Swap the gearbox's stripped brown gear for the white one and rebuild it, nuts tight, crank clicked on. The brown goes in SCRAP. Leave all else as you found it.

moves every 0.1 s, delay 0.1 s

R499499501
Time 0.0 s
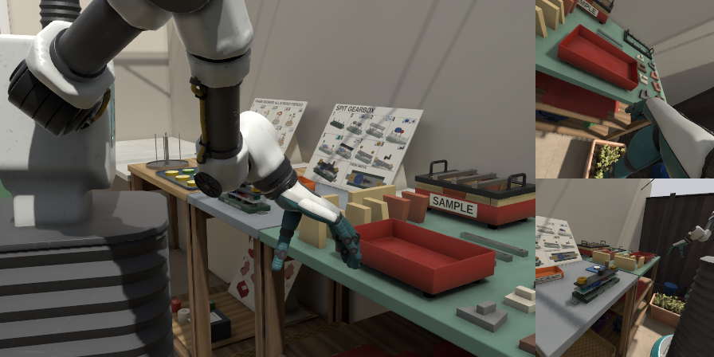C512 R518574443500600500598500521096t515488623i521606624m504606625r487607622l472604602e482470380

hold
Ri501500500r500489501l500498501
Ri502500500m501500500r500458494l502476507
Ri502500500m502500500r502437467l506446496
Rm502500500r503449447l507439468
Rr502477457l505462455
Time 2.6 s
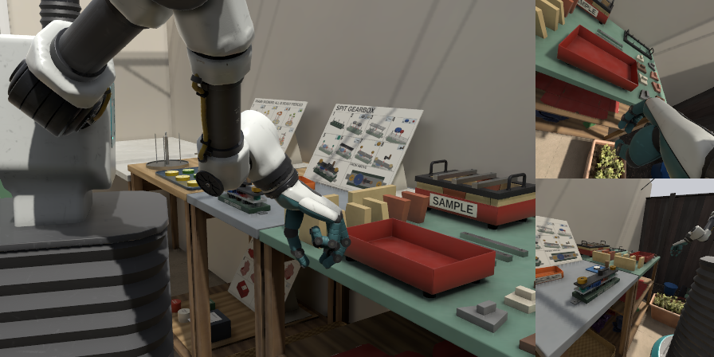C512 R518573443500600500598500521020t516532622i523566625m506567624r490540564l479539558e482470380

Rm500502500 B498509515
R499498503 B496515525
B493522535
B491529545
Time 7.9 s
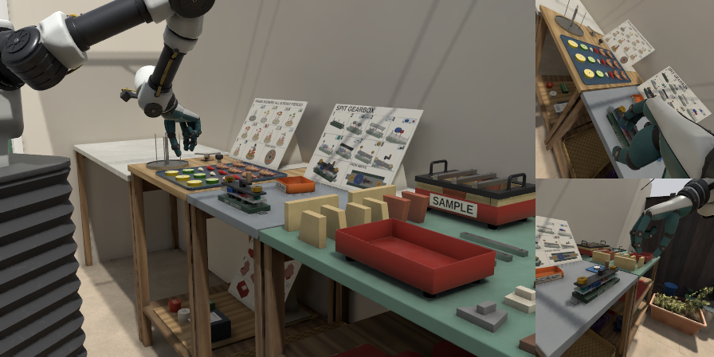C512 R443550602512598514544483588035t515522625i524572626m506572625r490540566l479539560e461458518

R545468504510509490500
R547468500510510490500
R549468497509511490500
R549470493509512491500
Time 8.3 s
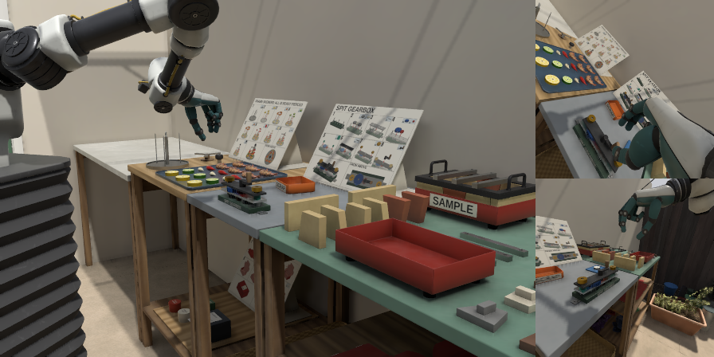C512 R461538604525594524550466580035t515522625i524572626m506572625r490540566l479539560e464466505

R550471489508513491500
R549475485507514492500
R548479481506515493500
R545484479505515495500
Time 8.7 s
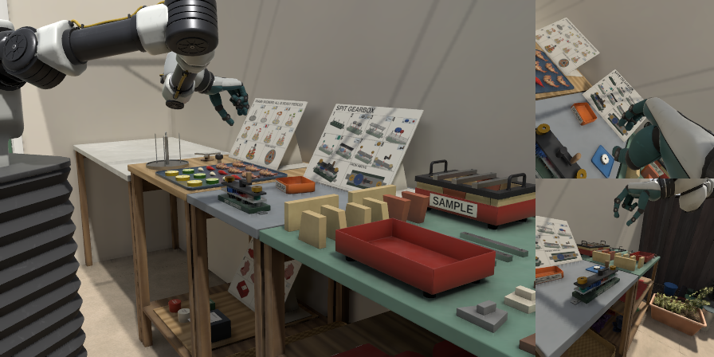C512 R478529601538588528556454569035t515522625i524572626m506572625r490540566l479539560e465479493

R542489477504515497500
R539495476502515498500
R534502477501515500500
R529508479500513502500e491558503
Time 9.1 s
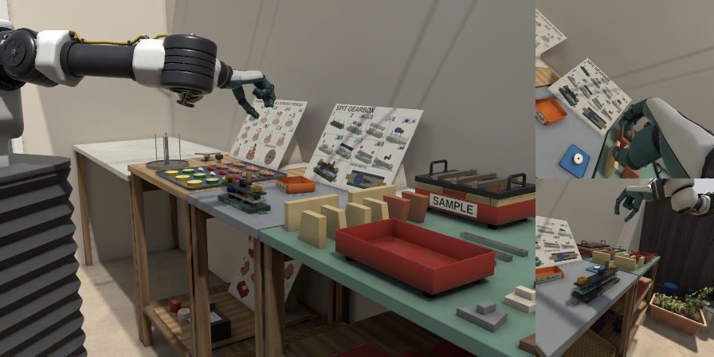C512 R496524593547585525566447554035t515522625i524572626m506572625r490540566l479539560e464499486

R523513482500512505500e488562509
R518518486499511507500e485563515
R512521491498509507500
R506525496497507509500
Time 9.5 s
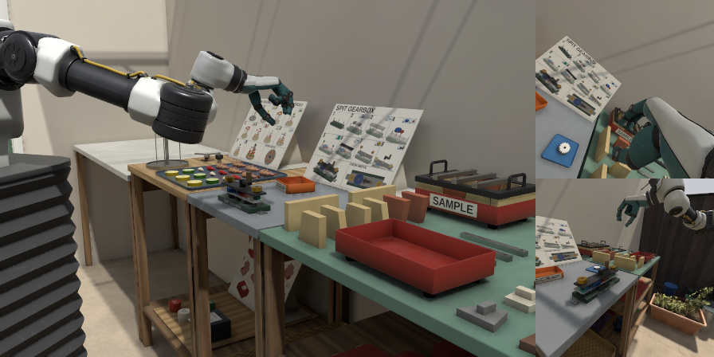C512 R508528584546587516577452541035t515522625i524572626m506572625r490540566l479539560e459520488

R500526501496505510500
R495527506496503511500
R491526510496501511500
R487525514496500511500
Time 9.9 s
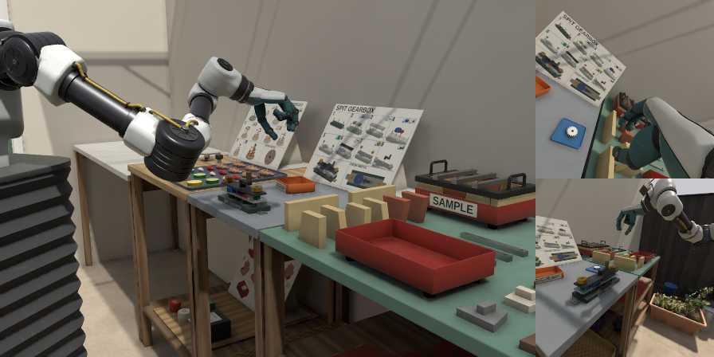C512 R508539583535593509586464537035t515522625i524572626m506572625r490540566l479539560e453538499

R483523517496498511500
R480521520497497511500
R479517522497495510500
R478514522497495510500
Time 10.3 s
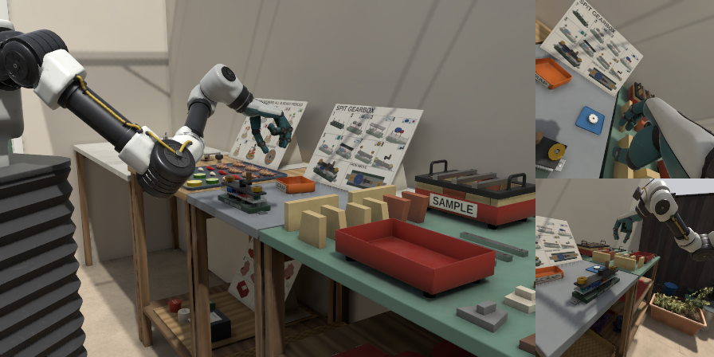C512 R503548588523597505589477539035t515522625i524572626m506572625r490540566l479539560e445549513

R477511522497494509500
R478509521498494508500
R479507520498494507500
R481505518498494506500
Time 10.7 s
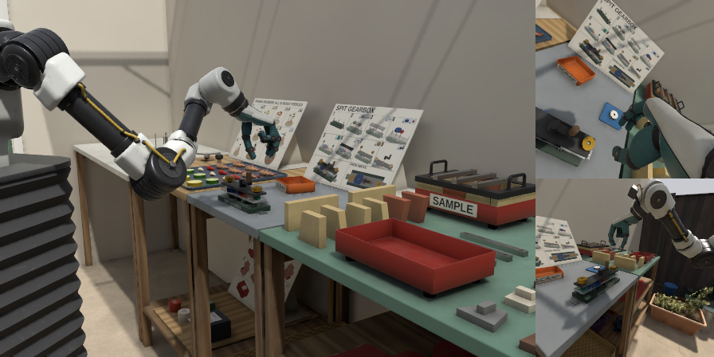C512 R494554597509600502588492547035t515522625i524572626m506572625r490540566l479539560e439554525

R483503515499495505500
R486501512499496503500
R488500508500497503500
R492499505500498502500
